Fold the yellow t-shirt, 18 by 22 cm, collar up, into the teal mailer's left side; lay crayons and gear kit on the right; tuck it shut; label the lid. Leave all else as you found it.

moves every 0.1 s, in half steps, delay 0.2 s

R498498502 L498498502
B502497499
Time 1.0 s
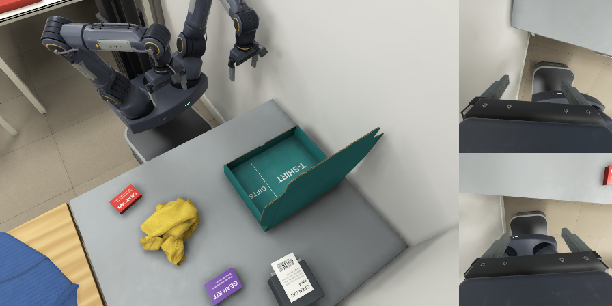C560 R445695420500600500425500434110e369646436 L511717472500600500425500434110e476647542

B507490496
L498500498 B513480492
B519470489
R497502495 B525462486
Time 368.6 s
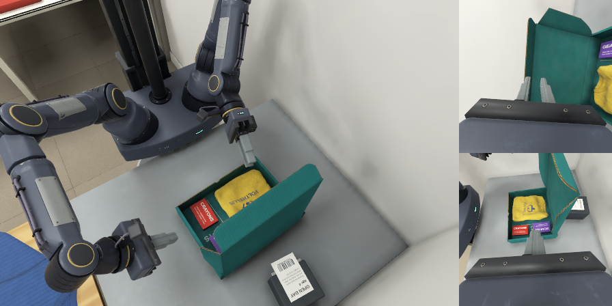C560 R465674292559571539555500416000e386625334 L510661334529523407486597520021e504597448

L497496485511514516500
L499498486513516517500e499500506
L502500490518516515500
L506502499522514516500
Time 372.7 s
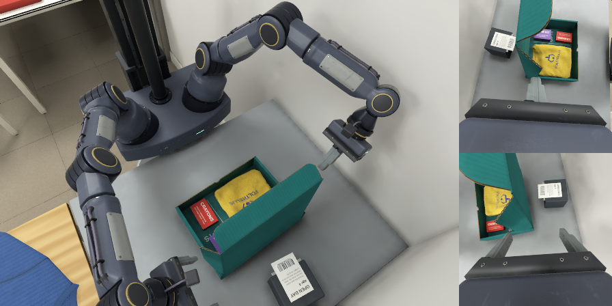C560 R483682269549583526547500412100e420648323 L560680342456584468442500581000e528619413

hold
hold
hold
hold
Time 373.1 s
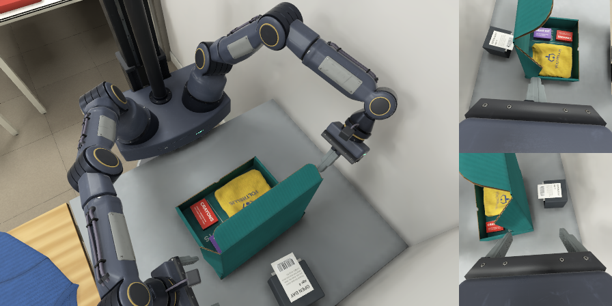C560 R483682269549583526547500412100e421648323 L560682342456584468442500581000e528619413

R497500506
R495500507
hold
hold
R499500504
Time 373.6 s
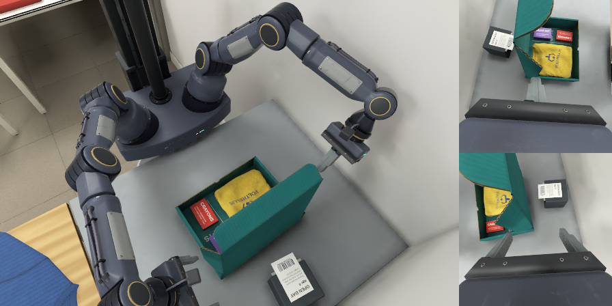C560 R483682269549584526547500412100e419647323 L560682342456584468442500581000e528619413

hold
R501498506 L496498499
R506498509 L491498496
R512498512 L485498493
R512498512 L485498491
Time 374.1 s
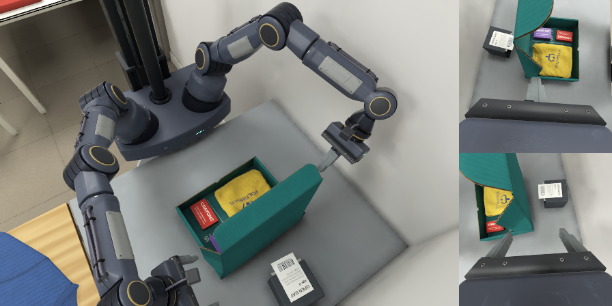C560 R483682270549584526547500412100e419646324 L560682342456584468442500581000e528619413

R512498512 L485498491
R512498514 L485500491
R514498515 L483500491
R514500513 L483500491
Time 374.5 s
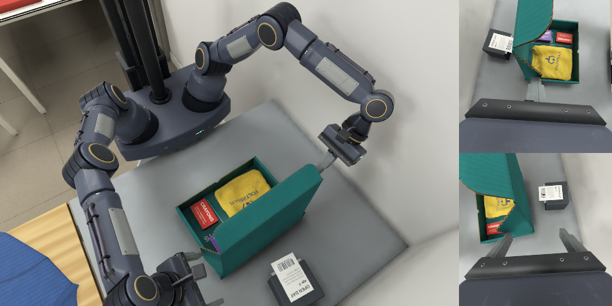C560 R486682272549584526547500412100e419645324 L557682340456584468442500581000e527618412

R514500513 L483498491
R512500512 L485498491
R512498512 L485498491
R514498513498502500500 L483500491
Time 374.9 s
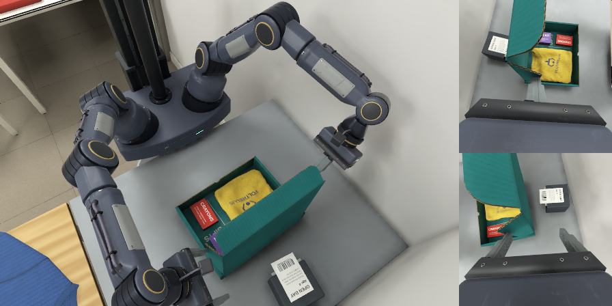C560 R489682274548584526547500412100e420643325 L554682338456584468442500581000e525618411

R512498510 L487498494
R505498507 L492498499
hold
hold
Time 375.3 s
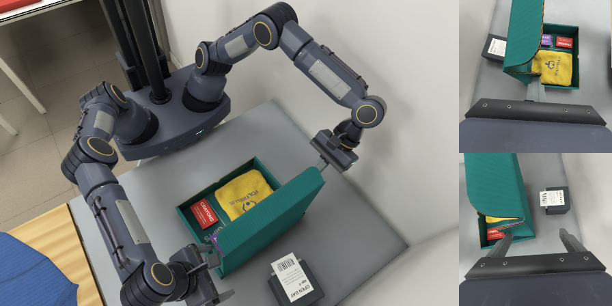C560 R492682276548584525547500412100e420641326 L551682336456584468442500581000e524617411

hold
R494502513500500500500 L490502510
R486506524500498500500 L482506521
R481506529500498500500 L479506527
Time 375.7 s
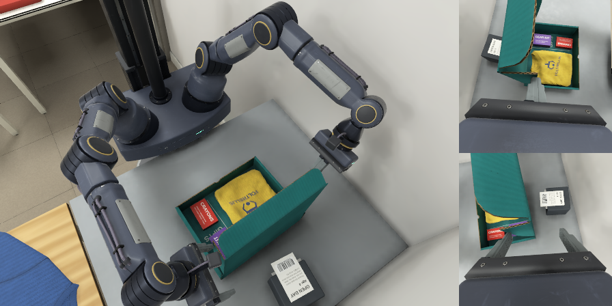C560 R492682276548584525547500412100e419641326 L551682336456584468442500581000e524617411

R481508529500498500500 L479508527
R483510527500496500500 L481510527
R483512527500496500500 L481512529
R485512528500496500500 L481514527
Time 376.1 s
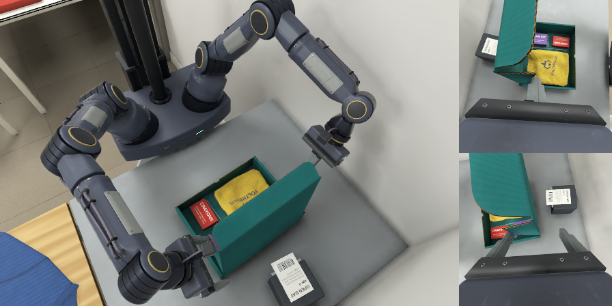C560 R488684282548584526549500413100e412635328 L547684341456584468442501581000e522613415

R483512527500496500500 L481514525
R483514525500496500500 L479514525
R483514525500496500500 L481514525
R485516530500490500500 L483516525
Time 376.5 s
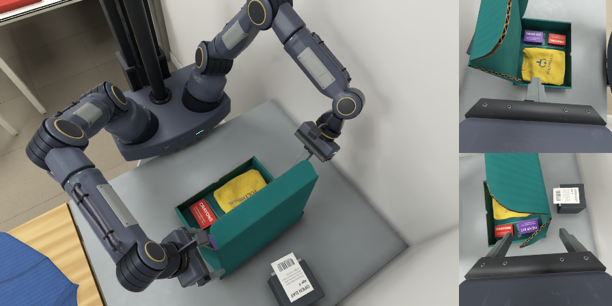C560 R485688288547584528551500414100e406630330 L543687346456584468442500581000e521610420

R484518532500486500500 L483516525
R484518534500484500500 L484518523
R485518536500484500500 L486520524
R487520536500484500500 L485520526e493496505
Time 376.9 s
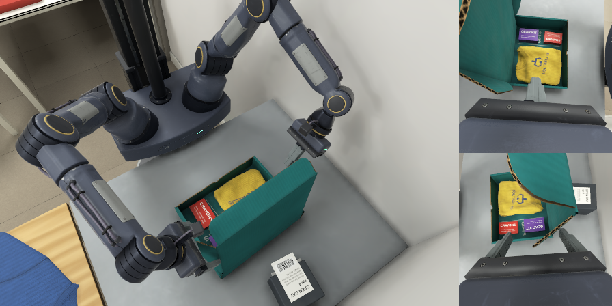C560 R482691294545584531558500418100e402628331 L539691351456584468442500581000e519608424

R490522533502486500500 L486518524500502500500
R492514521 L489512514
R498504510500496500500
hold
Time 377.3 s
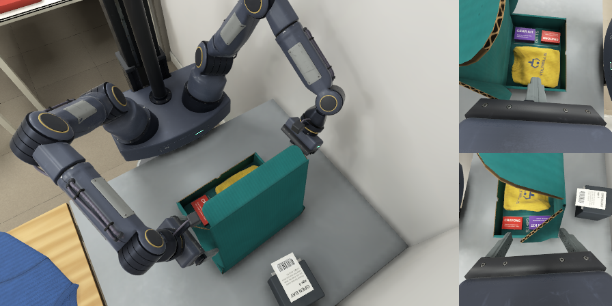C560 R479696300541584536566500425100e400627331 L536695356456584468442501582000e518606426

R501498504
hold
L499498504500498500510
L508492510505488497507
L519486518507476495510
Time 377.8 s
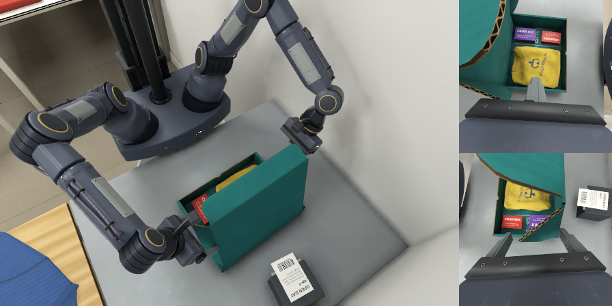C560 R479696300541584536566500425100e399627332 L536696356456584468442501582000e518606427

L524482523507470493500
L524480523507468493515
L524482523507470493500
L524482523507470493516
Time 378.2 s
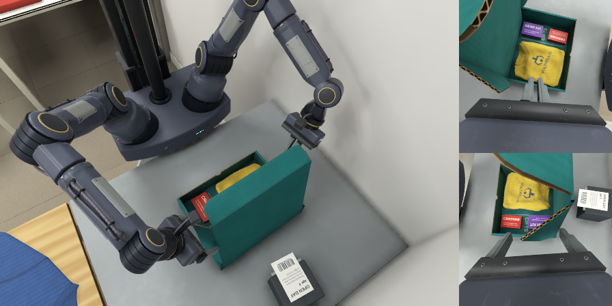C560 R479696301541584536566500425100e399627332 L540694359463586465431500572006e516604431

L524482523508470491500
L523482520509470494506
L518486513509470496500
L515490507509470497505
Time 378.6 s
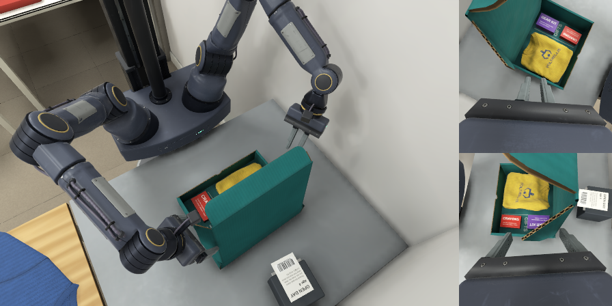C560 R479696301541584536566500425100e399627331 L545690364477590463416500554020e512601437

L512494502511470498500
L514492502510472500506
L512492502508472499500e485496483
L512492502508470499506e483496483
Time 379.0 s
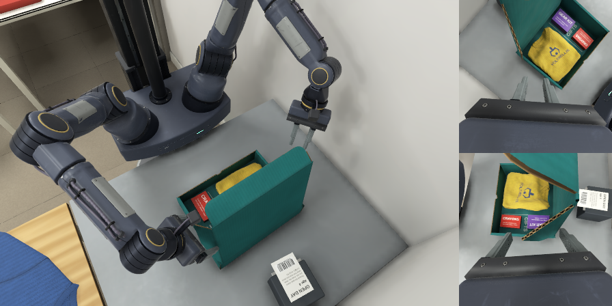C560 R479696301541584536566500425100e400627331 L549688365487593466406499534031e509600439

L512492502511470498500
L514492502511470498506
L512492502508472499500
L511492504508472499505
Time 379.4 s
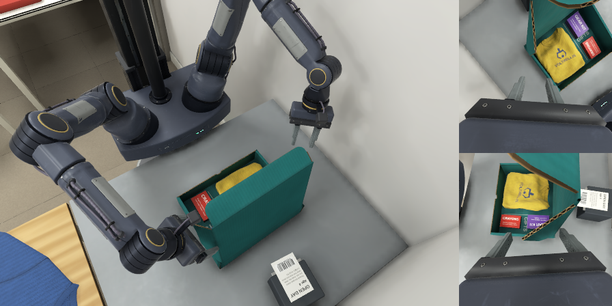C560 R479696301541584536566500425100e399627331 L552686366494595470401498512043e506599436

L511492504510470500500
L511492504511470498506
L511492504509470497500
L512492502508472499503
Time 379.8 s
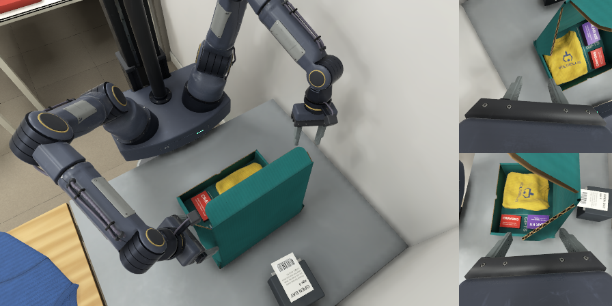C560 R479696301541584536566500425100e399627331 L555685366501597477401498490054e504599433

L513494496507472505500
L511496486506470509503
L513496484506470509500
L511494484506470509500
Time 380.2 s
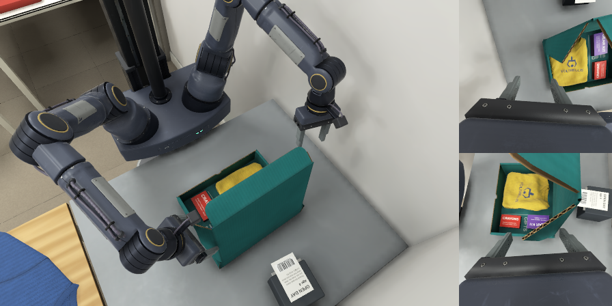C560 R479696301541584536566500425100e399627331 L557683365504599484405499468063e502600427

L511494484506472511500
L511494482506472511505
L513496482504470509500
L511496484504470509503
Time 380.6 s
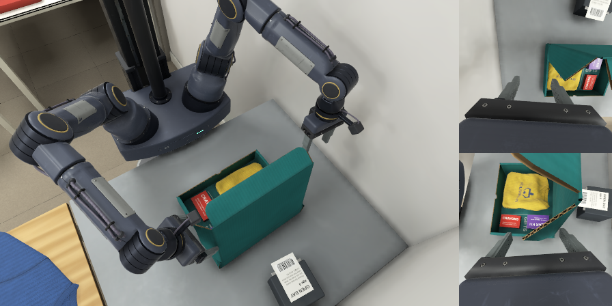C560 R479696300541584536566500425100e399627331 L560682361500599489415494447066e503604418

L511494484504472511500
L511494482506470511503e518532458
L511494482506470509500e517532460
L511494482504472509503e520532465
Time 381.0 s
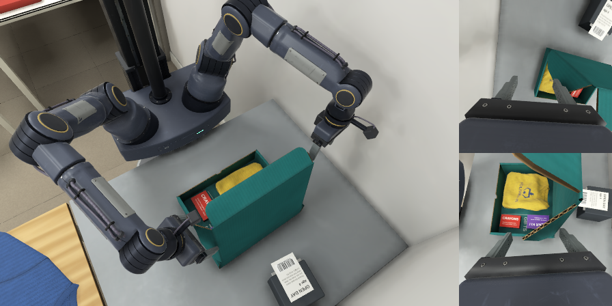C560 R479696300541584536566500425100e399627331 L563681357494600493430490430074e506609410

L511494484504472511500
L509496483504472511500
L491496480503484505500
L472498477502494502500
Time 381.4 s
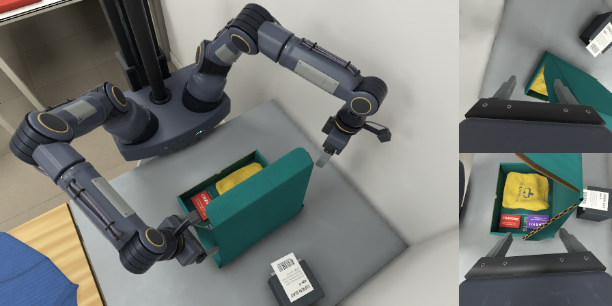C560 R479696300541584536566500425100e399627332 L566680353488599495448489415080e510616403

L461498477
L463498479
L463498477
L461500477
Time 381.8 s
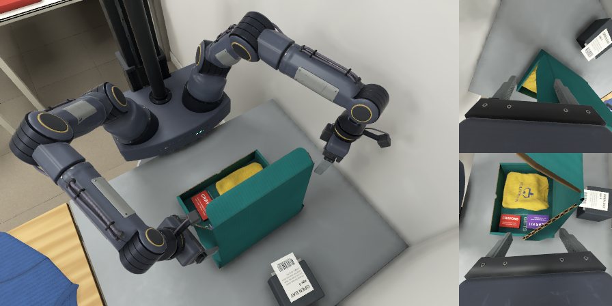C560 R479696300541584536566500425100e399627332 L561680348485599496455489411080e510617400

L461500477
L459500477
L466500486
L472502497
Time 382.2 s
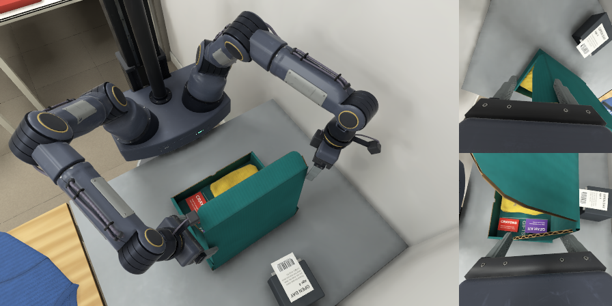C560 R479696300541584536566499425100e399627331 L555680343486599496455490411078e506617399

L477502504
L477502504
L481504507498504502500
L482506509496504501500
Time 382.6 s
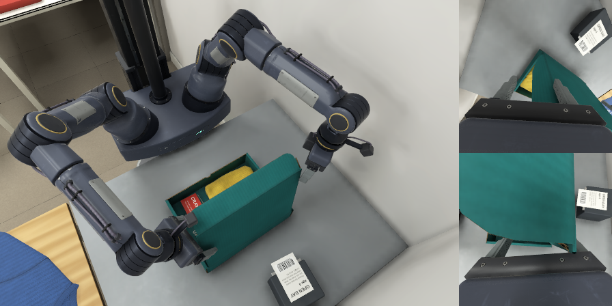C560 R478696300543583537566499425100e398627331 L551680342486599496456490411078e503615399

L482506511495504503500
L482508509495504503500
L485506505
hold
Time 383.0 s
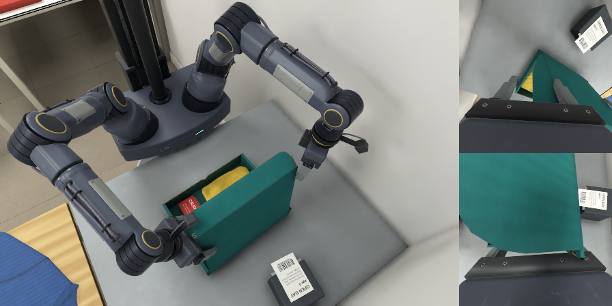C560 R478696300543583536566499425100e398627331 L549681344486599494455488411079e501613402

hold
R505498507505498497500 L492504501
R505498507510498492500 L496504501
R503500507512498490500 L497504504
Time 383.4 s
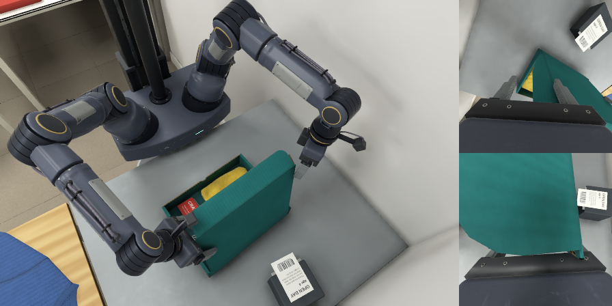C560 R478696300543583536566499425100e398628331 L548681345486599493455487412078e500611404

R501502506512498488500 L499504504
R501502506515498486500 L501502506
R499502504514498488500 L503500507e497504493
R499502504514498488500 L503500507
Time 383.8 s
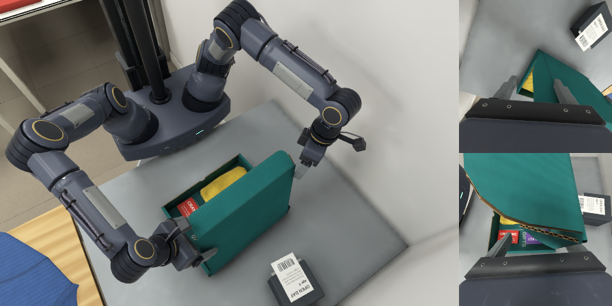C560 R479696300550575542566498425100e396631329 L548682345485599493455487412080e501612404

R497502504512500488500 L505500507
R497500504507500493500
L501498504
hold
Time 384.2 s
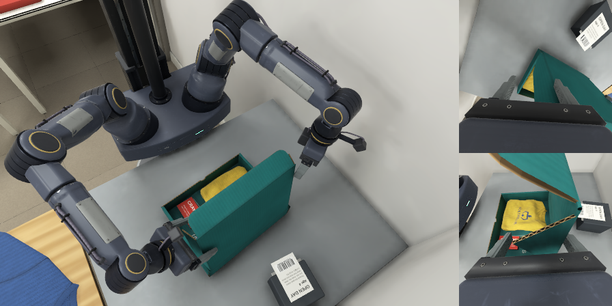C560 R479696300557565550566499425100e393636326 L548682346485599493454487412080e500612403

hold
hold
L505498497
L510496492
R500500502 L510496490
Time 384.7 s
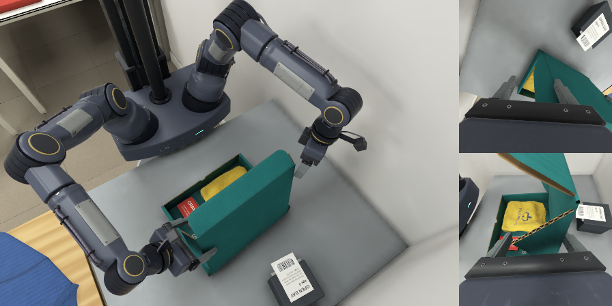C560 R479696300558564551566500425100e393636325 L549682346485599493454487412080e501612403

L508496489
L508496487
L510496490
L505498495
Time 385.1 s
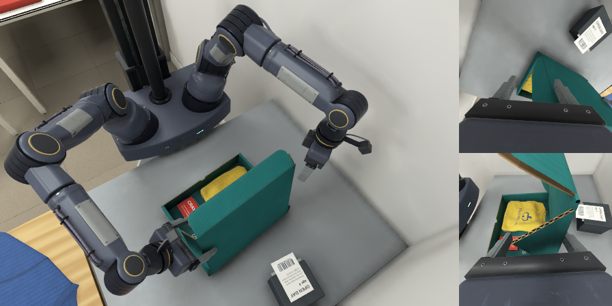C560 R479696300557564551566500425100e393636325 L551681343485599493454487412080e503614401

hold
hold
hold
L489496494502498500500
L476494486506496501500
